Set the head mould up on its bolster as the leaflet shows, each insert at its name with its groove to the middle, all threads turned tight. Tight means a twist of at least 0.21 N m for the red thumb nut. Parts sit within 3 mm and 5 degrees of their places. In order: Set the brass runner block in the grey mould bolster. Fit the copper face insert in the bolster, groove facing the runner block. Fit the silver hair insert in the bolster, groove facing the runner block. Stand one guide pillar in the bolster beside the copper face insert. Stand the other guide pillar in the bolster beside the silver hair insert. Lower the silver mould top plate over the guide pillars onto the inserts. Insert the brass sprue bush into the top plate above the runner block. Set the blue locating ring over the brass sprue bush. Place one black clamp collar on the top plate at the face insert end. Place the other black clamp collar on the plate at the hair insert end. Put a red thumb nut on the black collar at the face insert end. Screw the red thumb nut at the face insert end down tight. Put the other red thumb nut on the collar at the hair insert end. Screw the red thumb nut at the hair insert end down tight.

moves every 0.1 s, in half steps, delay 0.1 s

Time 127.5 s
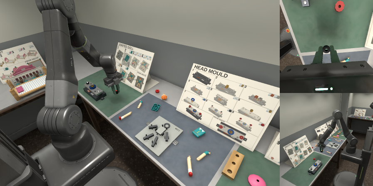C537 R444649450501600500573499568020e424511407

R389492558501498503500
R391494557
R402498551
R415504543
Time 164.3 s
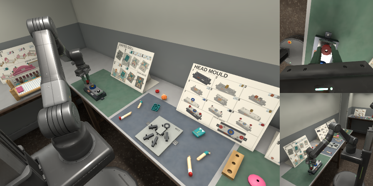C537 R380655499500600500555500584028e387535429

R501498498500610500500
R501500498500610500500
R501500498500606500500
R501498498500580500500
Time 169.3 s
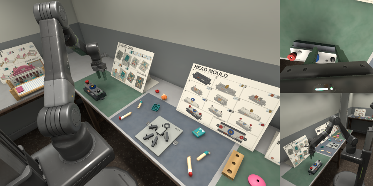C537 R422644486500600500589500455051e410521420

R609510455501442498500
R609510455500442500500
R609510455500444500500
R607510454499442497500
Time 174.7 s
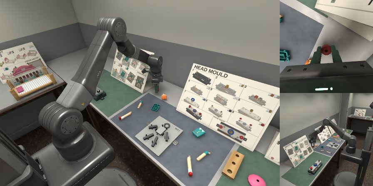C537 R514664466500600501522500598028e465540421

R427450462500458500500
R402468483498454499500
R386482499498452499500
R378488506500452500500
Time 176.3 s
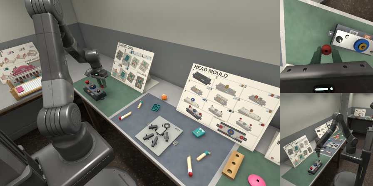C537 R418647467500600500408500540028e407514412

R470510504502490501500
R488506500502496501500
R496502500
hold
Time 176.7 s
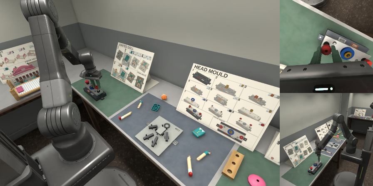C537 R408649468500600500404500529028e402516413

hold
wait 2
R501498498500498500500
R504498497
hold
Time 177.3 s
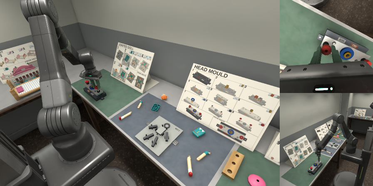C537 R408649468500600500404500528028e402516413

hold
hold
R501502498
R501506498500502500500
R501508498
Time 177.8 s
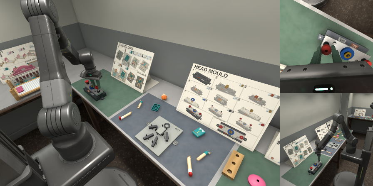C537 R409650468500600500404500528028e403516414

R501508498
R501508498
R499508497
R499508497
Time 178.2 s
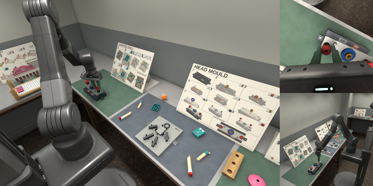C537 R409652468500600500404500529028e402517415

R501508498
R501506498
hold
hold
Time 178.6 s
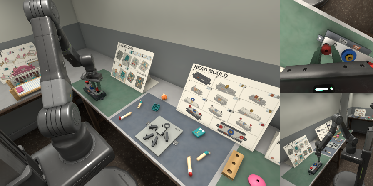C537 R409653468500600500404500529028e402518416

R502502496499548502500
R501502498499594502500
R501502498500610500500
R501502498500612500500
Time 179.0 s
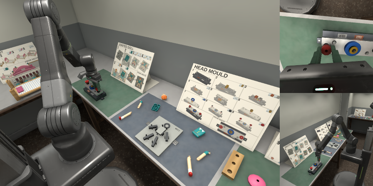C537 R409653468499600500427499568028e402518416

R501502498500612500500
R502502496500610500500
R502502496500610500500
R502502496500612500500
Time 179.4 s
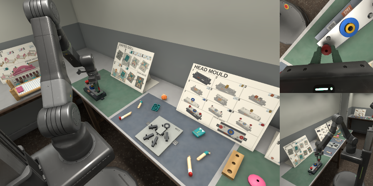C537 R409653468499600501502499600028e402518416

R502502496500612500500
R502502496500608500500
R502502496500582500500
R502502496500552500500
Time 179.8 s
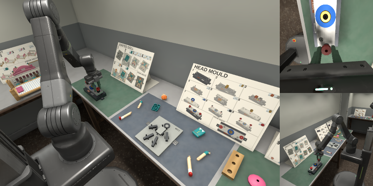C537 R409653468500600501573500568028e402518416

R502502496500540500500
R502502496500538500500
R502502496500538500500
R502502496500542500500
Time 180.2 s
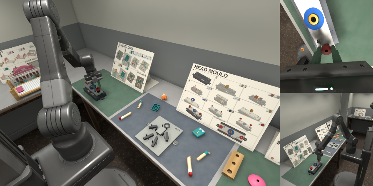C537 R409653468500600501591500542028e402518416

R502502496500568500500
R502502496500596500500
R502502496499610502500
R502502496499612502500
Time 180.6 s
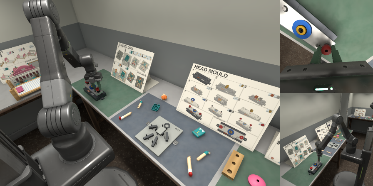C537 R409653468500600501599500486028e402518416

R502502496500612500500
R502502496500612500500
R502502496500612500500
R502502496500612500500
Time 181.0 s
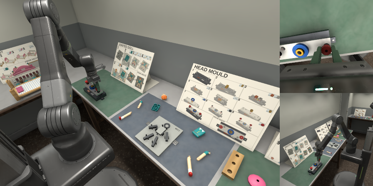C537 R409653468500600500554500416028e402518416

R502502496500612500500
R502502496500612500500
R502502496502612501500
R502502496502606501500
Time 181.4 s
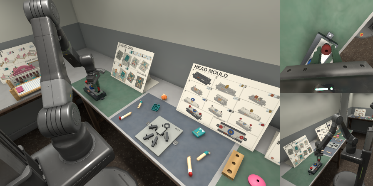C537 R409654468500600500463500407028e402518416

R502502496500580500500
R502502496500554500500
R501502498500540500500
R501502498500538500500
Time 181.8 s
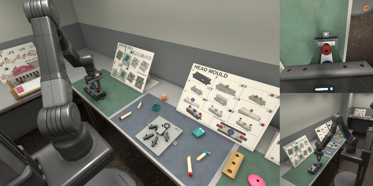C537 R409654468500600500425500434028e402518416

R502502496500538500500
R502502496500534500510
R502502496500522500500
hold
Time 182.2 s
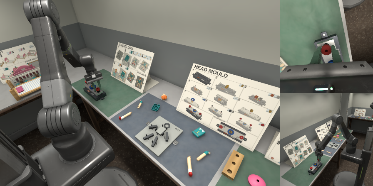C537 R409654468500600500412500452028e402518416

hold
R501500498500492500500
R501498498500452500500
R501498498500410500500
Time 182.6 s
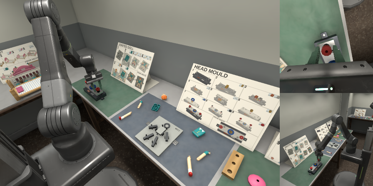C537 R409654468500600500415500447038e402519416

R498498499500390500500
R498498499500386500500
R501498498500388500500
R501498498500388500500
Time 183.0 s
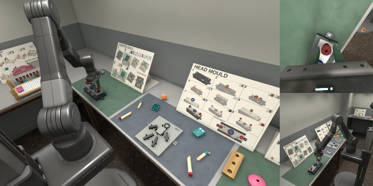C537 R409654468500600500482500402038e402519416

R501500498500386500500
R501500498500386500500
R501498498500388500500
R499498497500388500500
